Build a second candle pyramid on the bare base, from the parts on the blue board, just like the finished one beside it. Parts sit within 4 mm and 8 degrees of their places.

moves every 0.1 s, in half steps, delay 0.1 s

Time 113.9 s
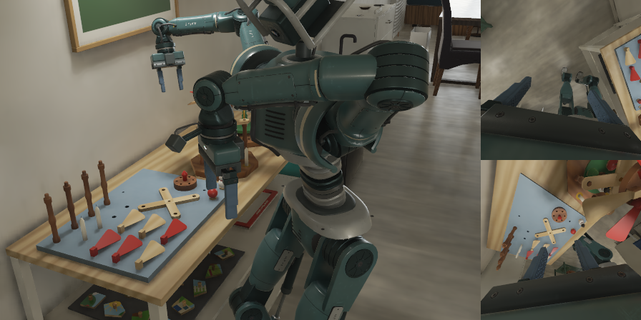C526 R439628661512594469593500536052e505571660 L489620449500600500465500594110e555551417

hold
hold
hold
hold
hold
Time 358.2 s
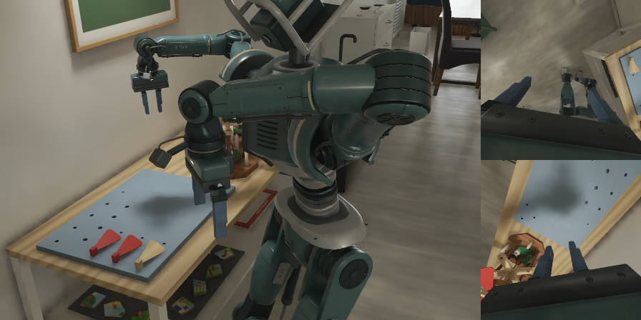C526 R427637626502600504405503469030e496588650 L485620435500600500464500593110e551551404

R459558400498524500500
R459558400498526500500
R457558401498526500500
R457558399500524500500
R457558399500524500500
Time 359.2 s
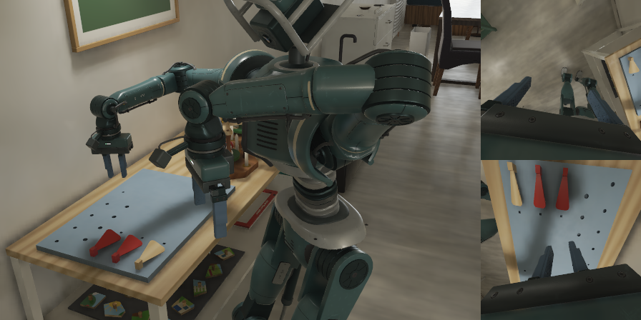C526 R405668573503600501401503514030e453609628 L485620435500600499464500593110e551551404

R459558400498524500500
R459560400500524502500
R458562405500524502500
R461566412498524500500
R475570443498516500500
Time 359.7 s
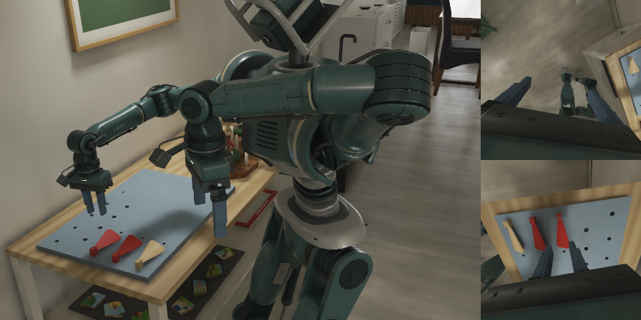C526 R394683546503600500406503535030e440620604 L485620435500600499464500593110e551551404

R489566473
R495540495
R498514500
hold
hold
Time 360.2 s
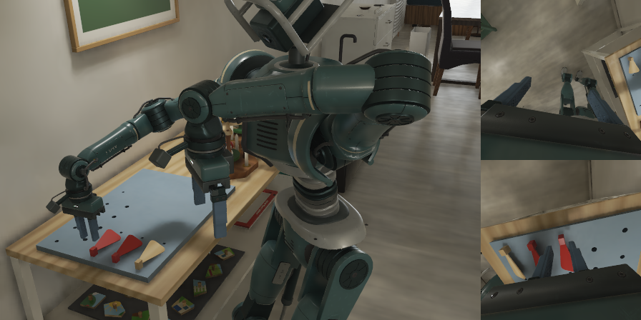C526 R390696538503600499409503542030e438626593 L485620435500600499464500593110e551551404

hold
hold
hold
R502500502
hold
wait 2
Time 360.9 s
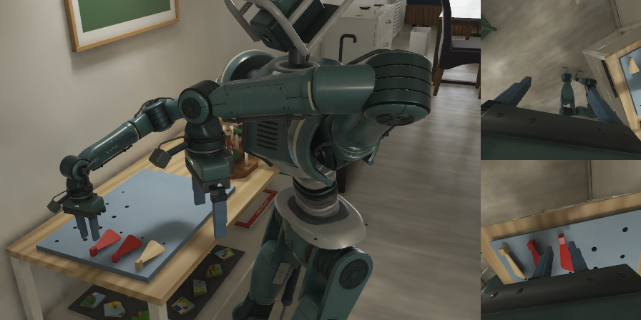C526 R391696539503600499409503542030e438626594 L485620435500600500464500593110e551551404

R500518502
R503536506500502500500
R505548505
R502550504
R502544502
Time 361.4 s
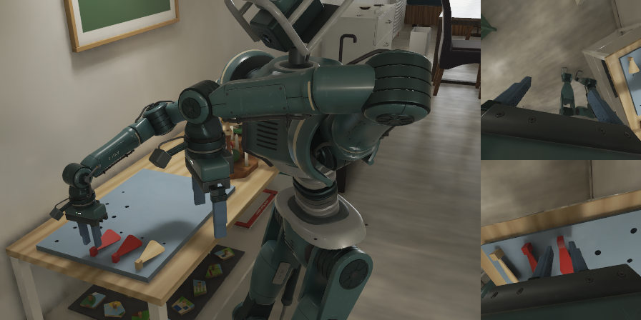C526 R391703540503600499409503542030e439628593 L485620435500600500464500593110e551551404

R500534500
R500518500
hold
R500500500
hold
R500500500500500500469
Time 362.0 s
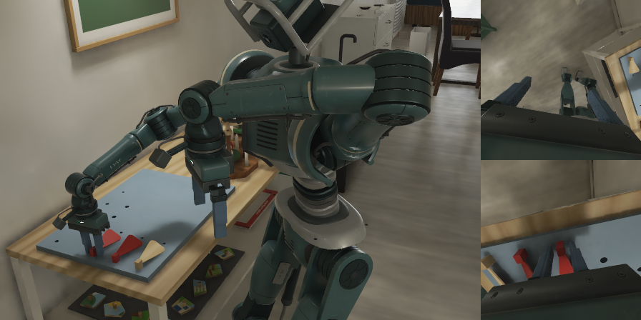C526 R391710540503600499409503542030e440631591 L485620435500600500464500593110e551551404

hold
hold
hold
hold
hold
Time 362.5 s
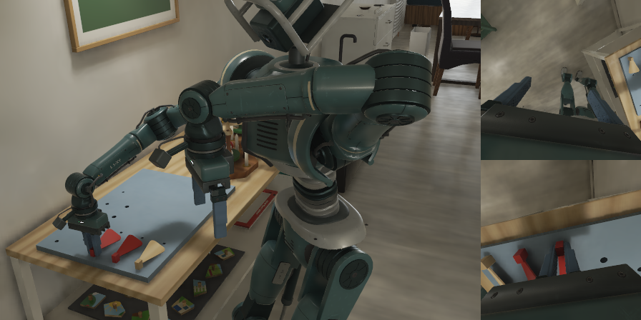C526 R391710540503600499409503542014e440631591 L485620435500600500464500593110e551551404

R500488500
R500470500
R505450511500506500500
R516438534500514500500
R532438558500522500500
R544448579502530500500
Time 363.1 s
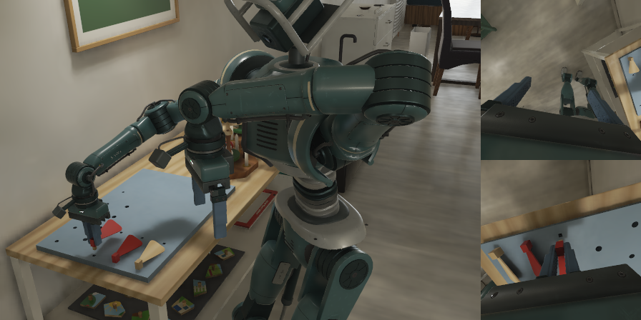C526 R393700543502600499411503546014e440627598 L485620435500600500464500593110e551551404

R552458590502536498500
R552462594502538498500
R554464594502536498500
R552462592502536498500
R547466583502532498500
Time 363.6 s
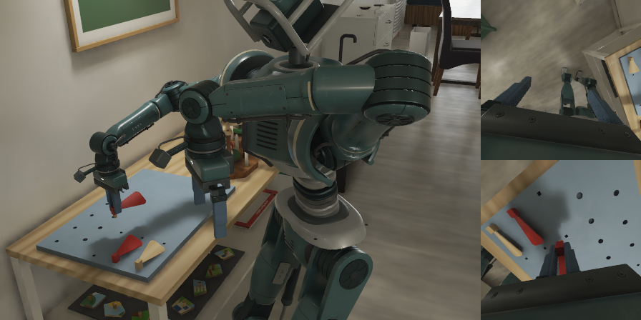C526 R406688566502600499430502571014e451619623 L485620435500600500464500593110e551551404

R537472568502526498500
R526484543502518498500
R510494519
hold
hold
